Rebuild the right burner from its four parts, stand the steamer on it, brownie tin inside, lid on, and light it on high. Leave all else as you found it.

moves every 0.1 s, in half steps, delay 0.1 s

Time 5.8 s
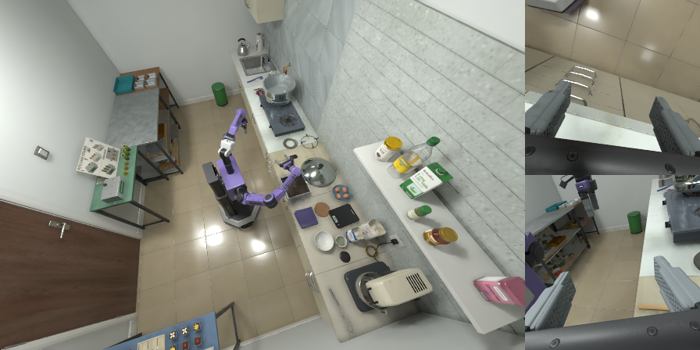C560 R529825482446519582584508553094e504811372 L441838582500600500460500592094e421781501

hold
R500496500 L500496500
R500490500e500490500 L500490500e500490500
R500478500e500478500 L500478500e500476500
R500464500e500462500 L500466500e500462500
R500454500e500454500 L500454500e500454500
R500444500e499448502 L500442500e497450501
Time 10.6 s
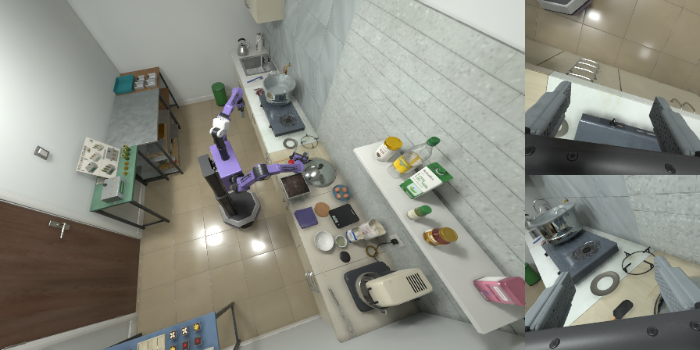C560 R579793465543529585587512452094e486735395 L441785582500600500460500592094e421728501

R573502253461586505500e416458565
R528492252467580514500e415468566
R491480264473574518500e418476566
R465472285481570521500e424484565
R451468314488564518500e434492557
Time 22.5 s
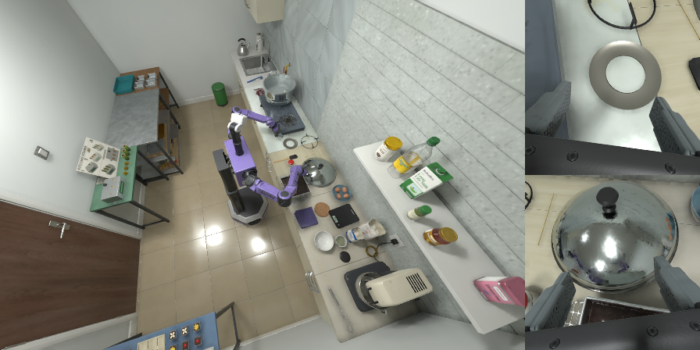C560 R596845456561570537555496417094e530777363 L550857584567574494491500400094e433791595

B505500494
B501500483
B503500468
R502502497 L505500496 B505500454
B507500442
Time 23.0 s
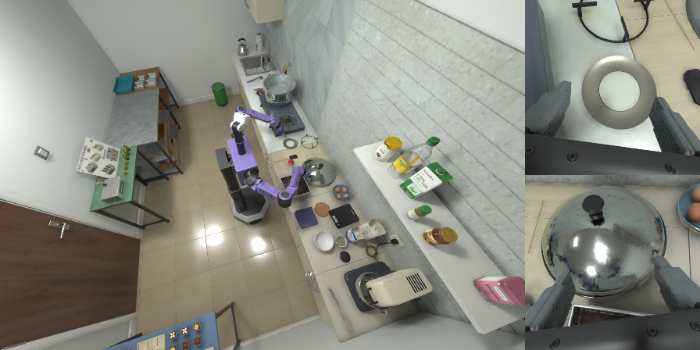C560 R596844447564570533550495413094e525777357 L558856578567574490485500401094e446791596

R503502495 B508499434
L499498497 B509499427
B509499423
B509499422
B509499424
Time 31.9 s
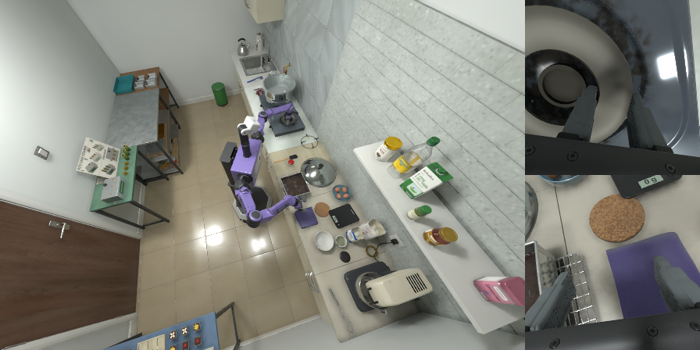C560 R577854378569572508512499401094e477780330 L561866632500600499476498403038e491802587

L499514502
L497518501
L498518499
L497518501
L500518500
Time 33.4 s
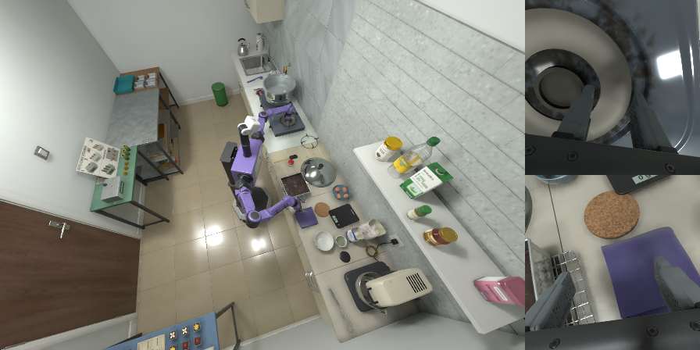C560 R573855374568573504506499400094e471782327 L561865631500600498475498403044e490802587

R463512458 L519418417496504488500
R483506482 L524424406496504488500
R497502498500502500500 L527428398494504487500
L528428396494504487500
R500500500 L527426393493504486500
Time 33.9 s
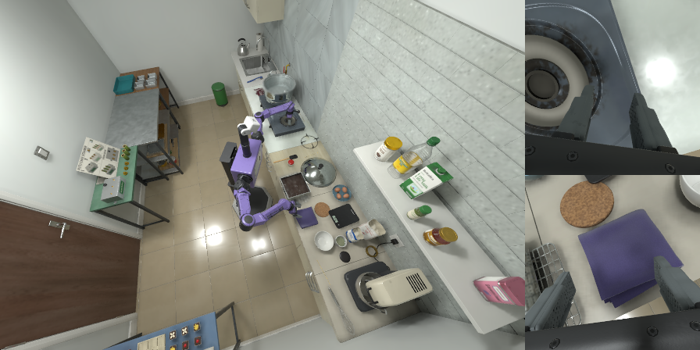C560 R567857367567574499498500400094e465784325 L566848612510599496473498404044e481804588

L523430400493504488500
L516452429496502492500
hold
hold
hold
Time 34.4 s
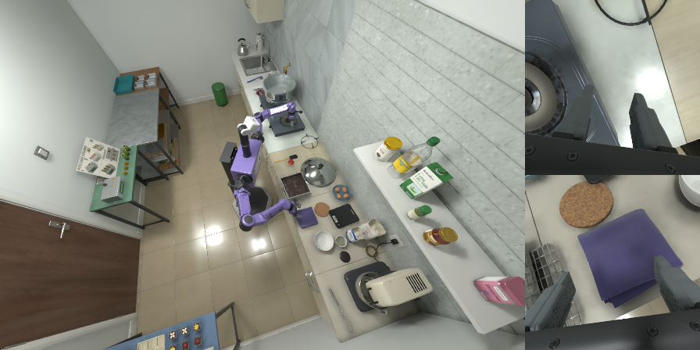C560 R567857367567574499498500400094e465784325 L570837596516598493471498404044e481804588

hold
B499500499
B495500492
B487500478
L498498499 B476501461
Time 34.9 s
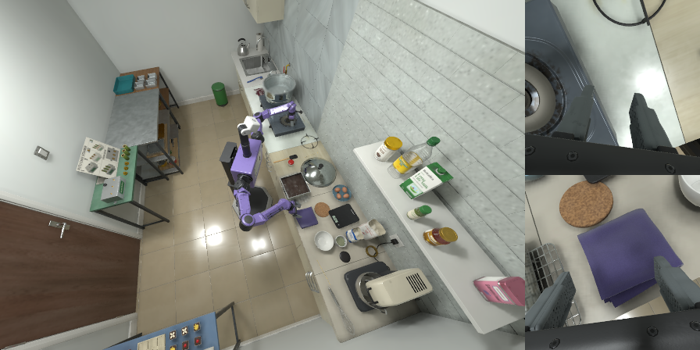C560 R565858366567574498496500400094e460784325 L571837595516598492470497405044e482804587

R492498497 L497496498 B467502446
L495494497 B460502436
B456503430
L500500500 B454503427
R500498500 L503502499500502500500 B455503427
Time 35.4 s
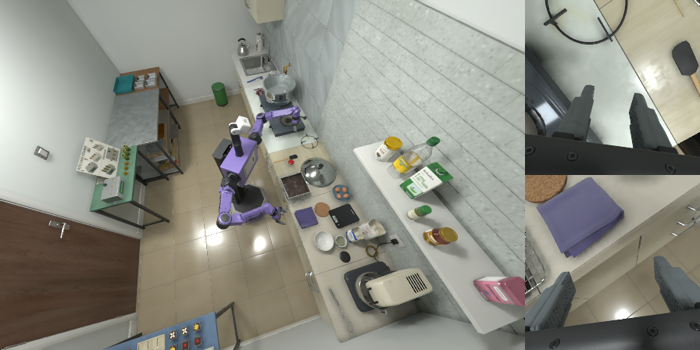C560 R523857349565574484475500403094e409784333 L579836572514598489450497413044e491804583

B458503434
R500500500 B464502441
L500502500 B471501454
R504502501 L502502501 B480501469
L502504504 B491501484
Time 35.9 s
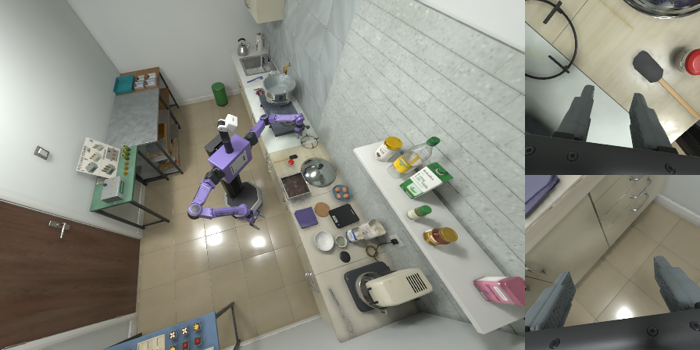C560 R481857342561574470456500410094e369784349 L581836548512598486432498426044e498804579

R507502500 B502500492
L503502502 B512500488
B522500475
L503500495 B532499462
R501502496 L504500491500500500500 B541498451
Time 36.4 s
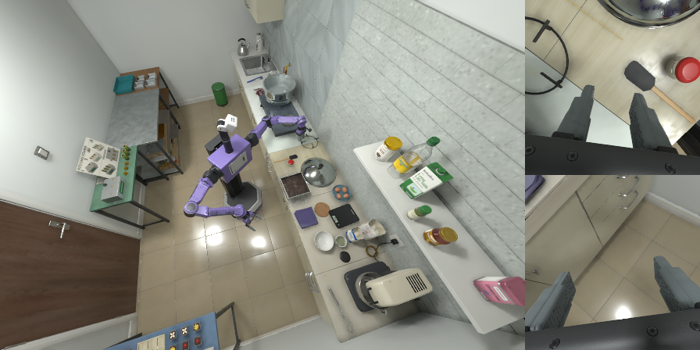C560 R477857336559574467450500413094e367784347 L588836537511598485428497430044e509804568

R499504494 B549498442
B557497436
R499502497 B563496428
L501500496 B567495422
B570495420
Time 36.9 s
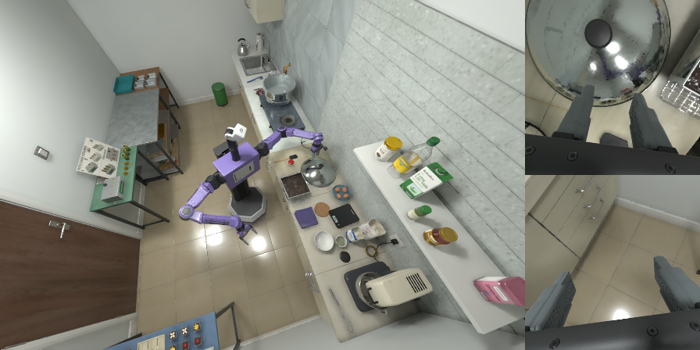C560 R463857305550574454432500426094e358784341 L617837475507598483414497448044e549804521

R497502498 B572495419
B572494419
L498498499 B571494419
B568495424
B564496431
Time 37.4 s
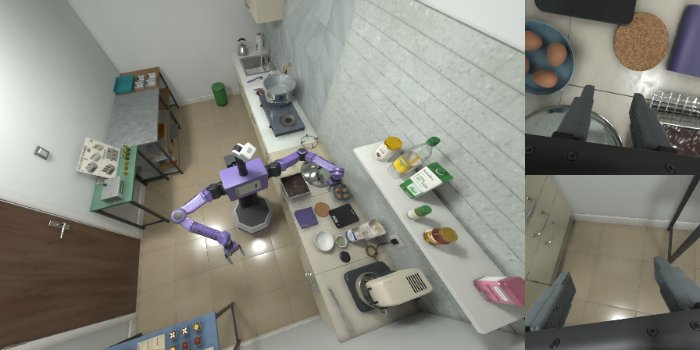C560 R436857271534574442414500449094e346784335 L633837388502598482403497475044e581804453

B558496436
B551497442
L498498506 B543497452
R501498503 B534498463
B525499473
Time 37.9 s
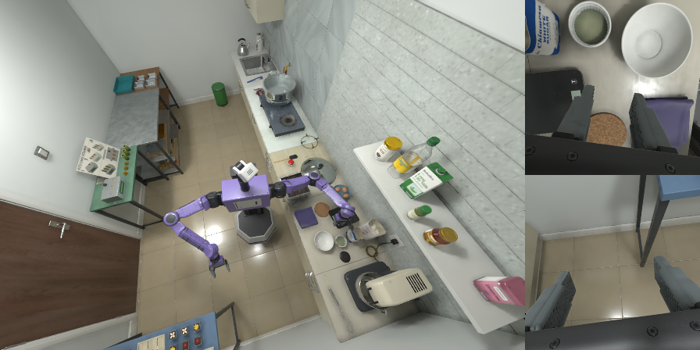C560 R411858251521574436405500469094e337784334 L628837324498598482400497496044e591804403

R502496504 B514499486
R504496505 L502498508 B507499496
B508499507
B518499519
R501502496 B529500533
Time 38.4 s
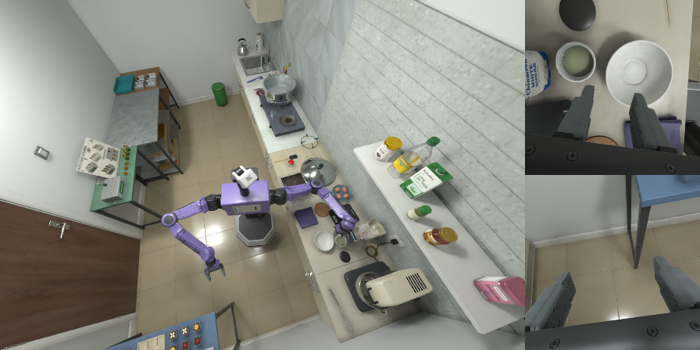C560 R409857245520574435405500470094e337784327 L627836315498598481400497498044e591804396

R503506488 L503504492 B540501547
L503506495502498501500 B549502558
L504504501 B557503565
L503502502 B563504571
R503500499 B568505576
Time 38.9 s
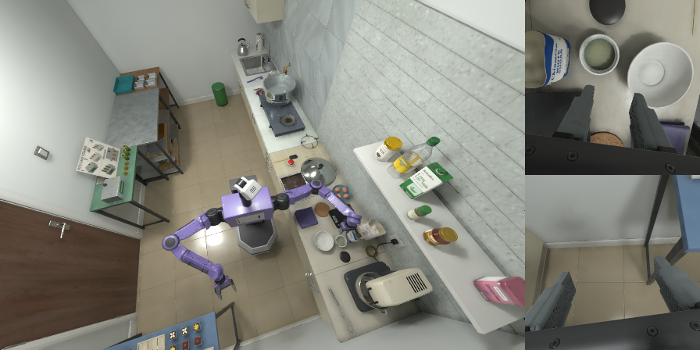C560 R438857215531574440411500455094e356784278 L641836322501598482402497480044e591804396

B570505578
L503502499 B571505578
B569505575
B566505572
B560504566
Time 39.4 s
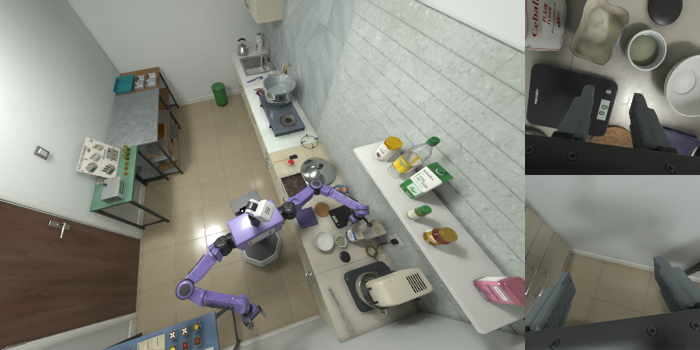C560 R492858181546574451426500433094e396784220 L659837337505598483411497455044e591804396

B553504557
L497498501 B545503548
R496496502 L497498501 B535502537
B524502524
R493498503 L497498501 B513501512
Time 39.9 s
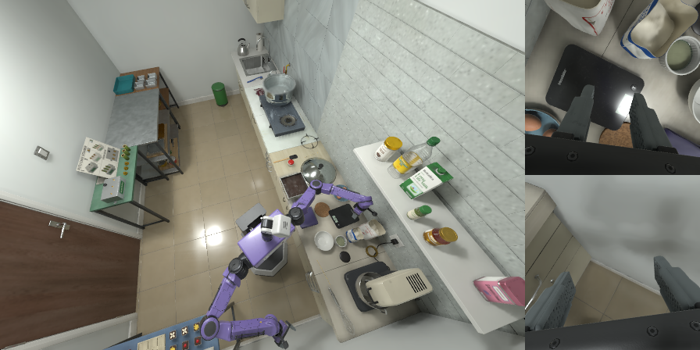C560 R533858166553574460440500420094e427784191 L669837351508598484420497440044e591804396

R491498503 L497496501
R492498502
hold
hold
L501502498
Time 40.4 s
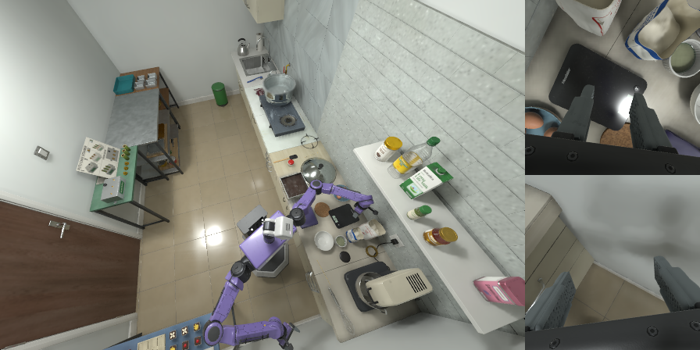C560 R535857166554574460440500420094e428784190 L669836351509598484421497439044e592804395

hold
hold
L497498493499498497540
L498496453493484488540
L498494410488470478540
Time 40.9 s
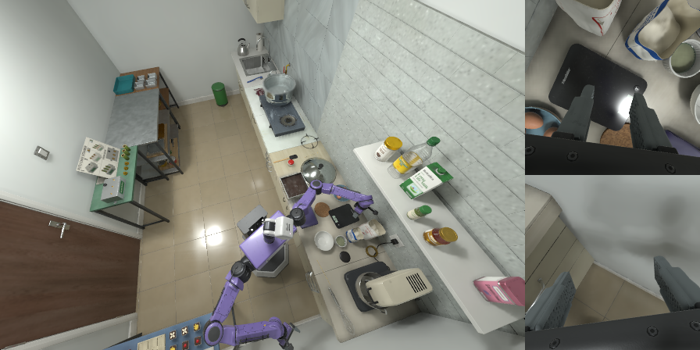C560 R535857166554574460441500420094e428784190 L669836350510598484422498438064e592805396

L497490378483460472515
L494488371482458469500
L492486370482458469500
L492486370480458468500
L494486371480456468500
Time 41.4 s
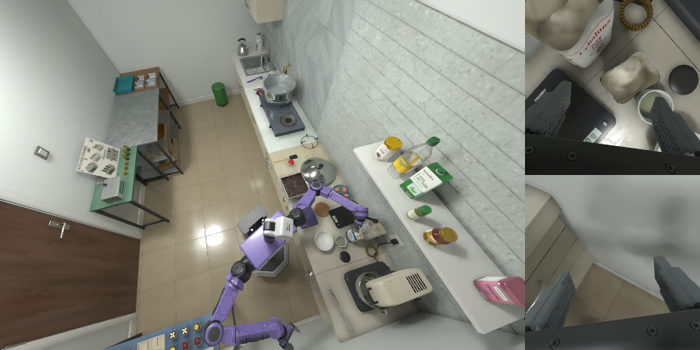C560 R535857166554574460441500420094e428784190 L668834324536591480444504417094e594808393

L494488371480456468500
L494486371480456468500
L493486380482460469500
L493490416487474477500
L496496459493488488500
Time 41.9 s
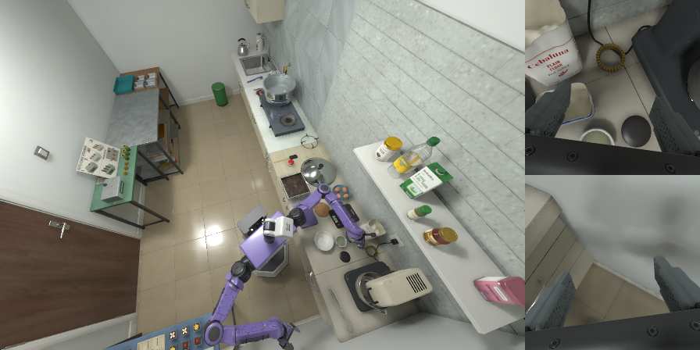C560 R535857166554574460440500420094e428784190 L667831296563576485476501403094e607798382

hold
hold
hold
L529534488501484498500
L558570478501468496500
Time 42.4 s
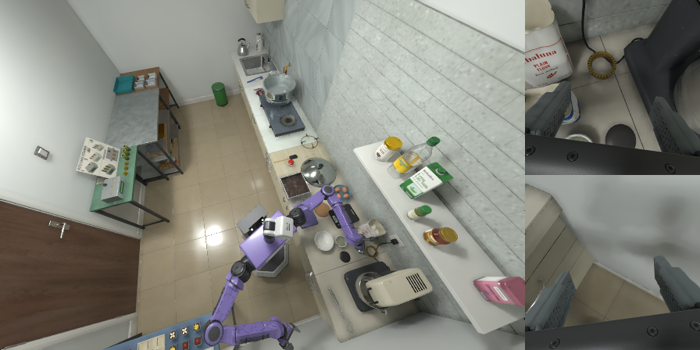C560 R535857166554574460441500420094e428784190 L667831293565574486479500402094e608797380

L578596473501458496500
L580598476501460496500
L578592487501466496500
L574588496499472494500
L570582506498478496500
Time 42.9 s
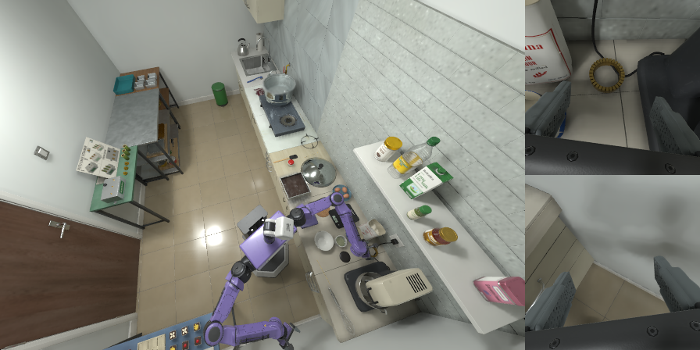C560 R535857165554574460440500420094e428784190 L684852288569572506508501400094e619789359

L570578510499482497500
L570576513499486497500
L568572514499488497500
L546548511
L520522506
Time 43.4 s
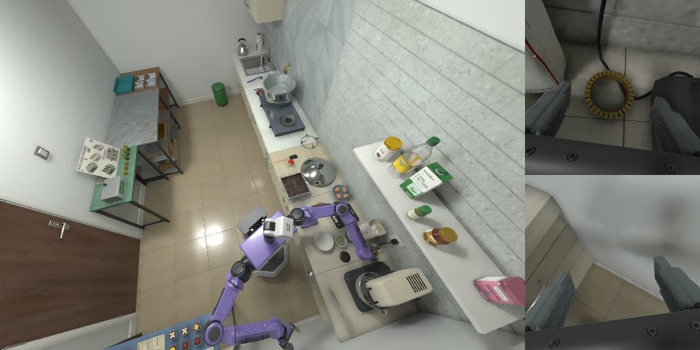C560 R535857166554574460441500420094e428784190 L700869291569571515521500402094e622794346

hold
L499498502500500500500
hold
hold
hold
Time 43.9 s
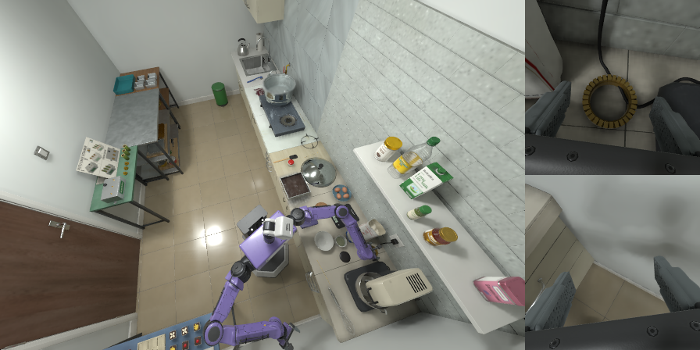C560 R535857166554574460441500420094e428784190 L701870291569571515522500402094e622794346

L500500500
L509512501500498500500
L526532505500492500500
L533550505500490500500
L528554504
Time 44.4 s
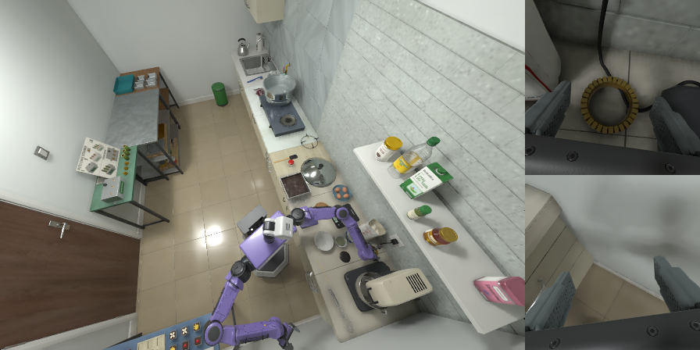C560 R535857166554574460441500420094e428784190 L704875292568571518525500403094e622797341

L515552503500496500500
L506546502
L502534501
L500518500
L500506500
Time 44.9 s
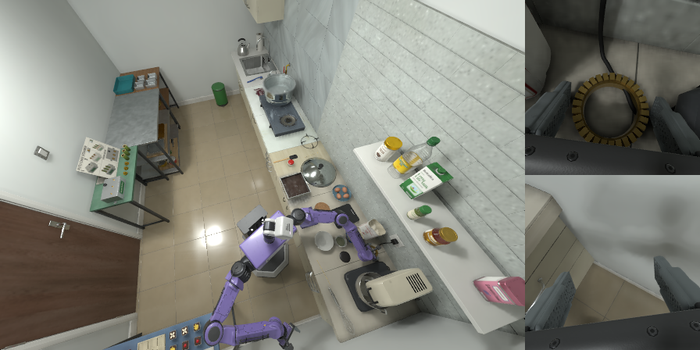C560 R535857166554574460441500420094e428784190 L707885292568571520527500404094e622802336

hold
hold
hold
L500500500500500500493
hold
L500500500500500500493
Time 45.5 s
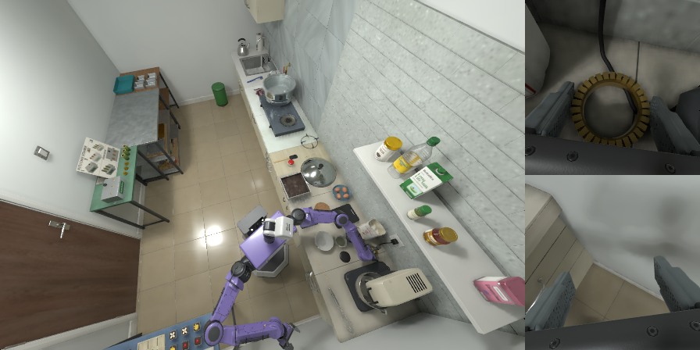C560 R535857166554574460441500420094e428784190 L707885292568571519527500404087e622802336

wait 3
L500498500498500499493
hold
hold
L500500500500500500500
hold
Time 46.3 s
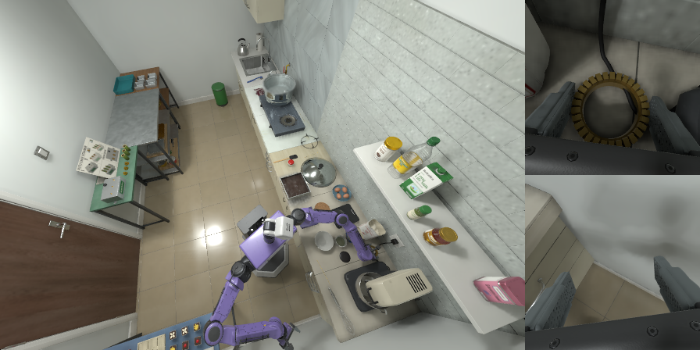C560 R535857166554574460441500420094e428784190 L707885292568571519527500404085e622802336

hold
R523494527498482499500 L498470499
R544486553499462497500 L492442497
R560480576499450497500 L476414493500502500500e500458550
R559480577499448497500 L452406492500506500500
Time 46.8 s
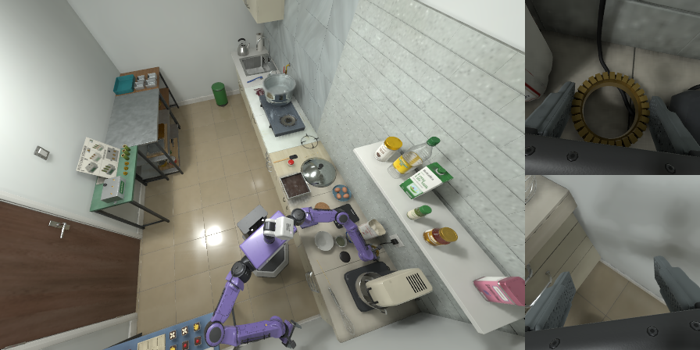C560 R542856173561573470456500410094e430782189 L705877292568571519527500404085e622798340

R560480580498446496500 L434400487500508500500
R557480574498448496500 L423402485500510500500
R539486550499464497500 L415408484500512500500
R518494524 L412412485500516500500
R503498507501496498500 L407418489501522498500
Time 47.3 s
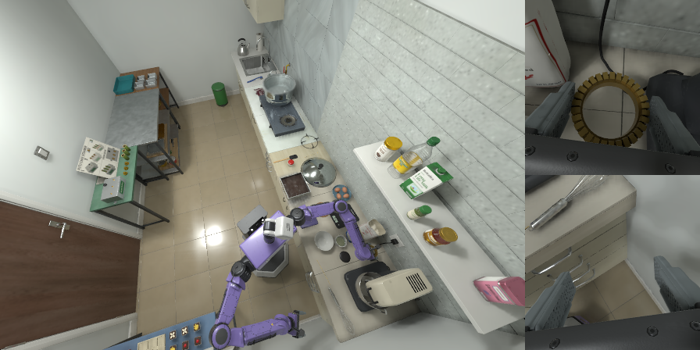C560 R552853186568572490486500401094e439777188 L688856289570571512517500402085e620789355

L400420491501528498500
L396426494500532500500
L394430497500534500500
L394434497500536500500
L398438498500534500500
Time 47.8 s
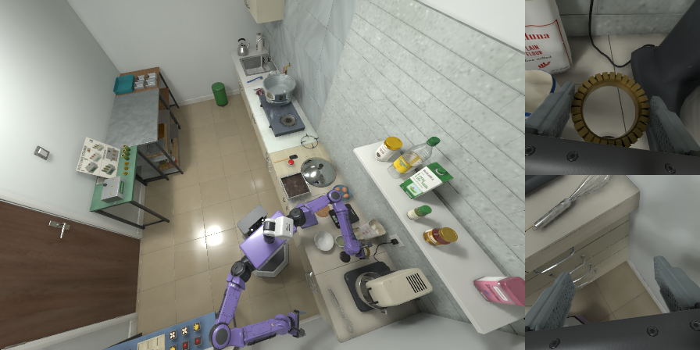C560 R552852187569572491486500401094e438777188 L665840288571570494493500400085e613792373

L429456499502524501500
L465478498
hold
hold
hold
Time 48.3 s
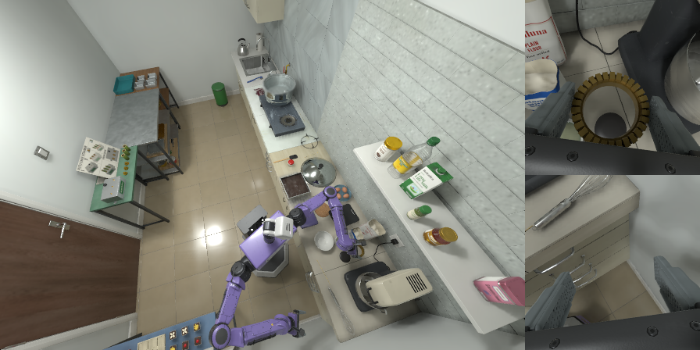C560 R552852186569572491486500401094e438777188 L656834287569571488482500402085e610795378

hold
B500500506
B500500518
B499500533
R503500502 L499500504498500499500 B499500546
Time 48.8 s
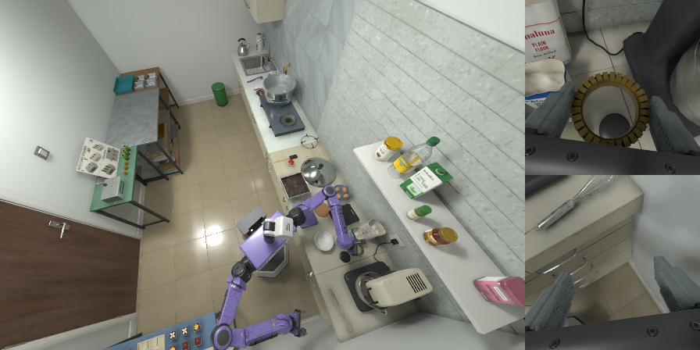C560 R559853190569572495492500400094e444777186 L657834297570571492488500401085e607795383

L500498507 B499500557
R502498504 B498500566
B497500572
L497498501 B497500578
B498500581
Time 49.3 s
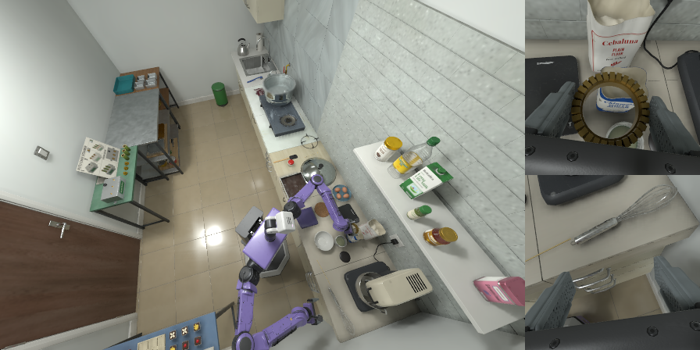C560 R583852209569572510514500401094e474777178 L655834335571571507510500401085e585795409

B497500580
B497500577
B497500572
B497500565
B497500555
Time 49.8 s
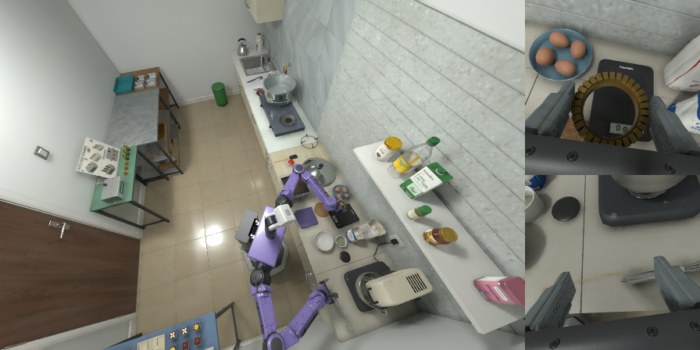C560 R606852237564572528540500408094e508777179 L642834377566571525536500407085e555795430

B498500544
L499498497 B499500530
R499500497 L502498497 B499500516
R499500494 L502498494
hold
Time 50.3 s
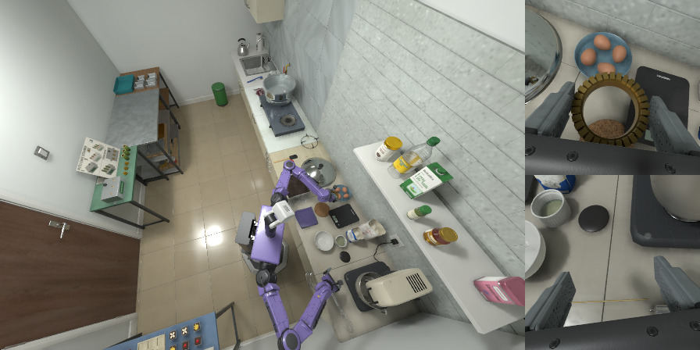C560 R612852249561572534549500413094e521777181 L634834392563571532545500411085e543795436

hold
hold
hold
R507516540500498500500
R515532579500496500500
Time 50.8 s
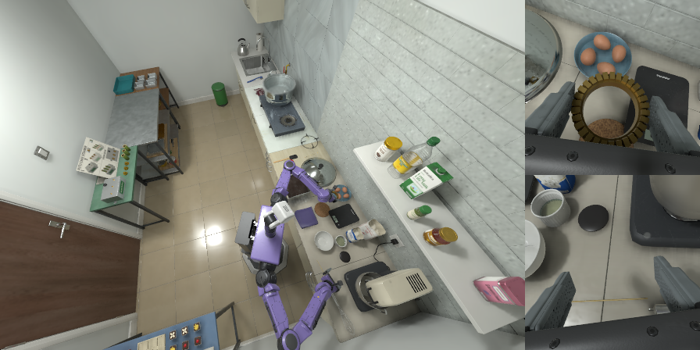C560 R612853250561572534549500413094e521777182 L634834391563571532545500411085e543795436

R531544605500492500500
R549546600500492500500
R570544587500492500500
R585544571501492498500
R598540555501492498500
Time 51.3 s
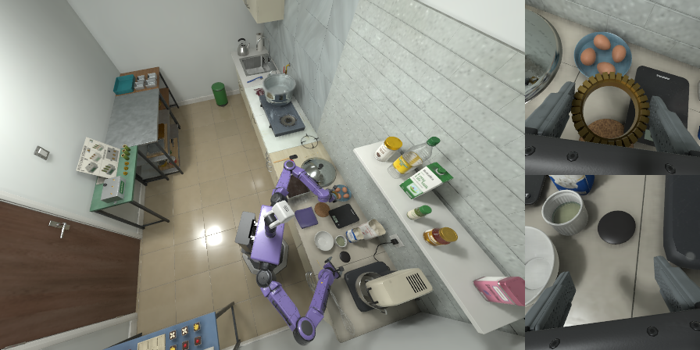C560 R624863270558572537554500416094e544782195 L634834391563571532545500411085e543795436

R603542547501494498500
R608540543500494500500
R603536540500494500500e563524597
R573520527
R536508512
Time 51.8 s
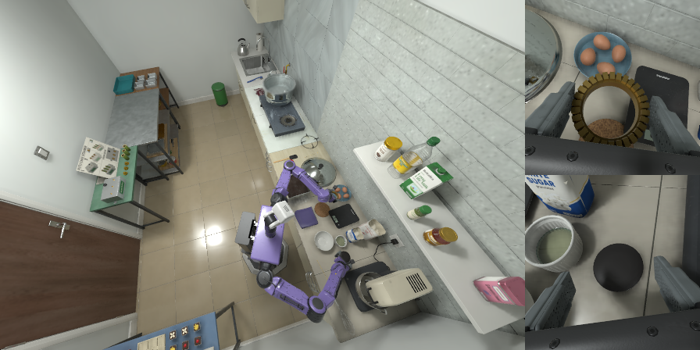C560 R647872280556573540558501419094e560786215 L634835391563571532545500411085e543795436

hold
hold
R501498498
hold
hold
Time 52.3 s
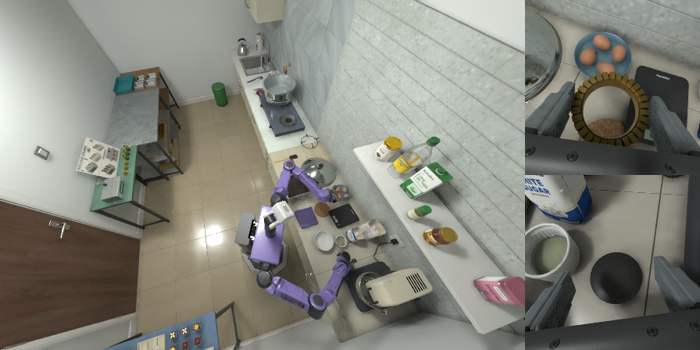C560 R648872280556572540558500419094e560787216 L634834391563571532545500411085e543795436

R509524508501498498500
R519548515
R519562518
R518556512
R510546507
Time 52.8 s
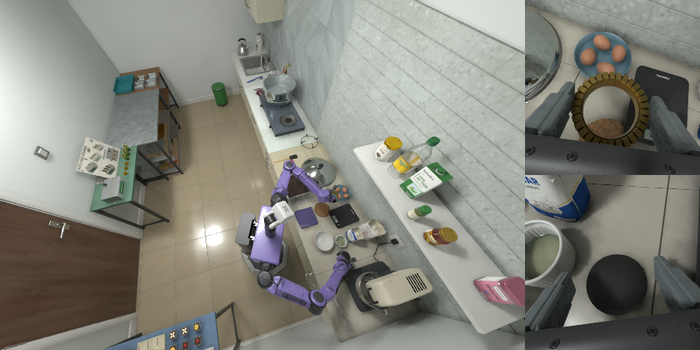C560 R651881283556572541559500419094e562796220 L634834391563571532545500411085e543795436

R503536502
R500522500
hold
hold
R500506500500500500500
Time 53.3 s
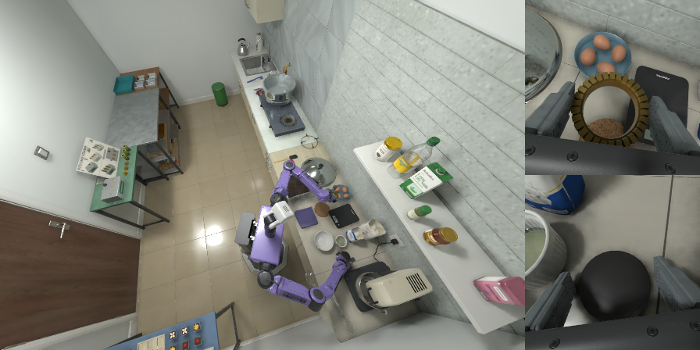C560 R652886283557571541559500419094e563800222 L634834391563570532545500411085e543795436

hold
hold
R499506502 L500498500
hold
R500506500
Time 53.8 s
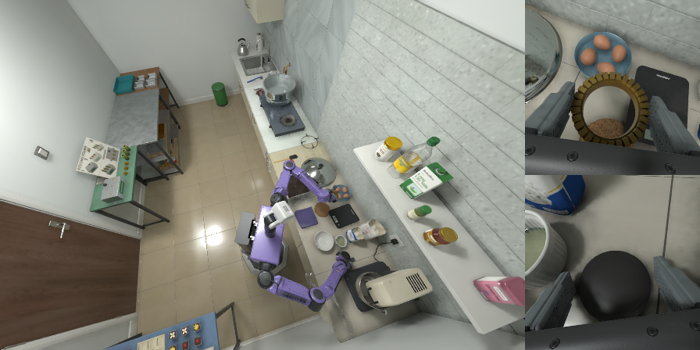C560 R652886283557571541559500419094e563799222 L634834391563571532545500411085e543795436

L501500498
hold
hold
R500506500499500502494
hold
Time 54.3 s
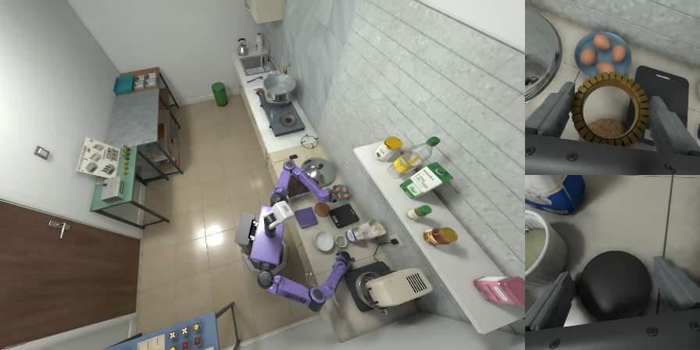C560 R652886283557571541559500419090e563799222 L634834391563570532545500411085e543795436

R500506500500500500494
hold
R500504500500500500494
hold
hold
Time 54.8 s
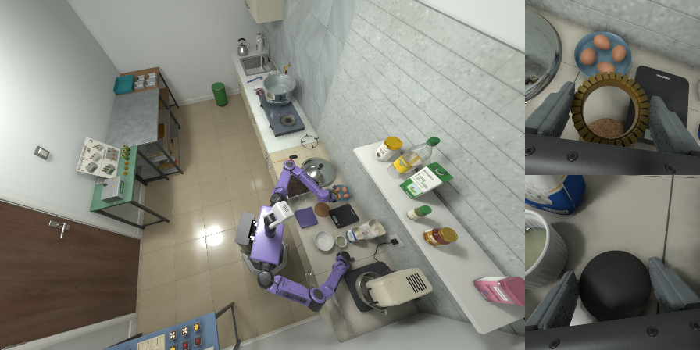C560 R652886283557571541559500419083e563799221 L634834391563571532545500411085e543795436

hold
R500480500500500500494
R495454497500502500500
R477430485500506500500
R449428471499510502500
R428432460499516502500
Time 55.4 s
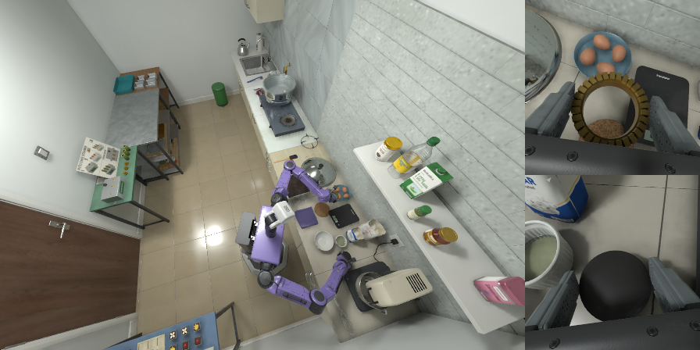C560 R648876281558572539556500417083e561789217 L634835391563571532545500411085e543795436

R417436455500518500500
R415438451501520498500
R415438451501520498500
R415440451500520500500
R419444456500520500500
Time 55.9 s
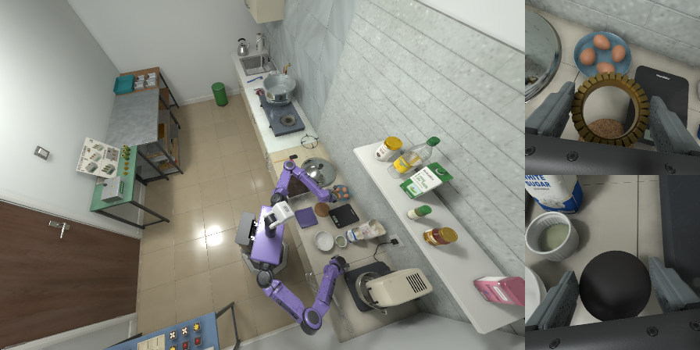C560 R629862270564571530543499410083e547783197 L634834391563571532545500411085e543795436

R443462470
R471482486
R493496496501502503500 L500498500
hold
hold
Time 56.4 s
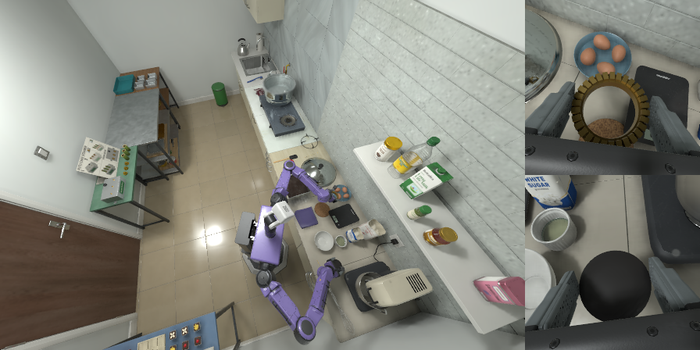C560 R622858266565572526537500407083e541780193 L634834391563571532545500411085e543795436

hold
hold
hold
B499500499
B495500493
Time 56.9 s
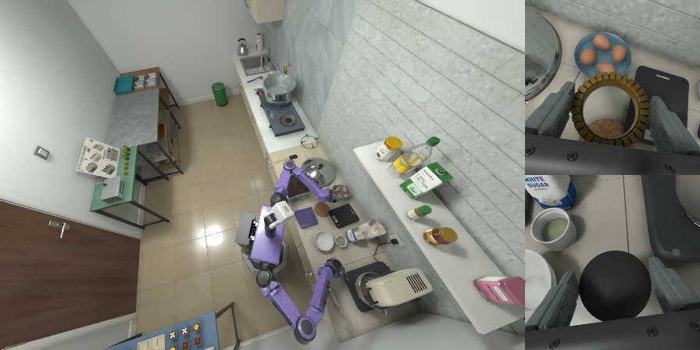C560 R622857266565572526537500407083e541780193 L634834391563571532545500411085e543795436

B488500485
B481500476
L493494496 B474501469
R494496498 B468501462
B462501455
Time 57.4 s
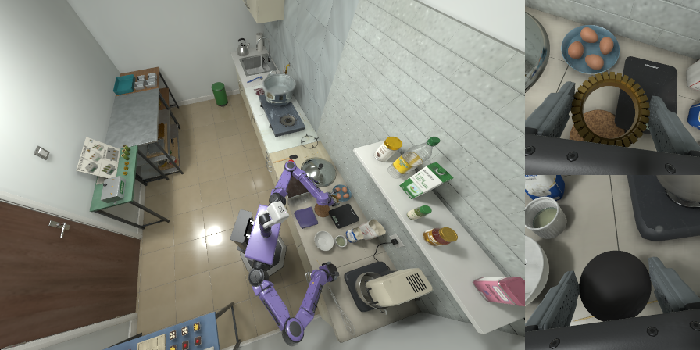C560 R607858256567572520528500404083e519780191 L631834379566571525536500407085e545795433

B457502449
B452502440
R496496499 L497496498 B447503434
B443504429
R496498499 B439504423
